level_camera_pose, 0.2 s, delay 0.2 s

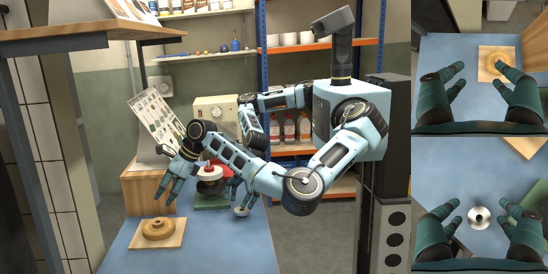R 64 545 985, -39 87 -31, -63 0 77, 66, tips 19 -41 131, 19 41 131, -19 41 131, -19 -42 131. L -158 417 839, -57 82 3, 5 0 100, 51, tips 19 34 131, 19 -34 131, -19 -34 131, -19 34 131. Base. Camera 611, -3 29 96, 100 9 0
R516636496461587469437500577066t500500500i500500500m500500500r500500500 L460604460443582503505500600051t500500500i500500500m500500500r500500500 B500500500

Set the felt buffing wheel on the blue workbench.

R512609501460587470440500580065t500502500i500498500m500498500r500502500 L461604460443582503505500600051t500500499
